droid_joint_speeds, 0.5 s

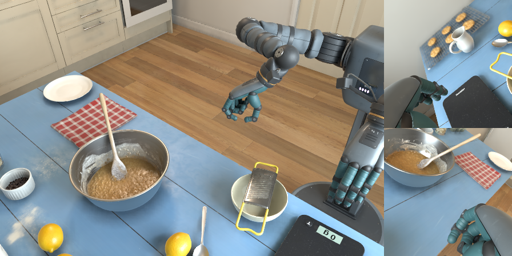R joints 110 56 -94 117 70 -107 126, 453 -252 167, 20 14 -97, 39 -92 -5, 9, tips 18 30 107, 18 64 108, 6 43 74, -10 40 66, -21 39 60. L joints 89 24 -56 91 55 -104 52, 523 74 219, 0 0 -100, -100 0 0, 96, tips 15 12 123, 21 -106 124, 4 -106 125, -13 -107 122, -28 -104 102. Torso joints 588. Camera 1107 169 788, -56 -53 -64, -67 75 -3

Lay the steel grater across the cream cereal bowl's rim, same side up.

[0.00, 0.03, 0.01, 0.01, 0.00, 0.00, -0.02, 0.90, 0.000, 0.000, 0.000, 0.000, 0.000, 0.000, 0.000, 0.000, 0.000, 0.000, 0.000, 0.000, 0.000, 0.000, 0.000, 0.00, 0.00, 0.00, 0.00, 0.00, 0.00, 0.00, 0.00, 0.000, 0.000, 0.000, 0.000, 0.000, 0.000, 0.000, 0.000, 0.000, 0.000, 0.000, 0.000, 0.000, 0.000, 0.000, 0.000]
